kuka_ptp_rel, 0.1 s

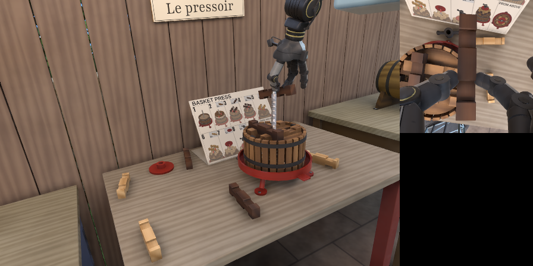R joints 90 58 45 136 52 -33 -5, 418 -359 332, 28 -15 -95, -40 -92 3, 21, tips 0 -23 174, 30 95 176, 0 21 177, -30 98 175. Torso joints 808. Camera 120 602 525, 55 -76 -34, -83 -55 -9

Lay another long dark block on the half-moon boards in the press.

PTP_REL {A1 2.25, A2 1.22, A3 -0.28, A4 2.66, A5 -6.80, A6 -3.15, A7 5.16}
GRIP(5.9)
